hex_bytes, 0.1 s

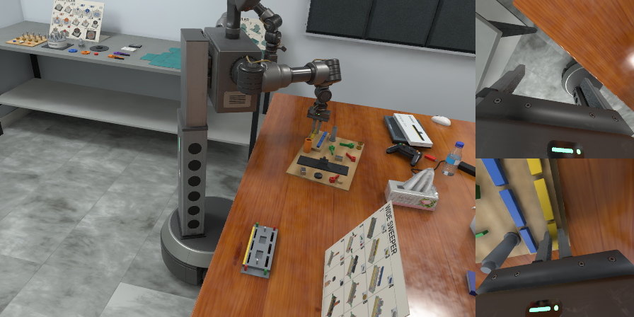R 475 937 1833, 0 100 0, -91 0 40, 13. L 239 783 2244, 0 100 0, 23 0 -97, 110. Base. Camera 975, 4 53 85, 100 -7 0

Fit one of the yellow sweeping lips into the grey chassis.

7FC8007CF800800800FF5800800800800800800000800800800
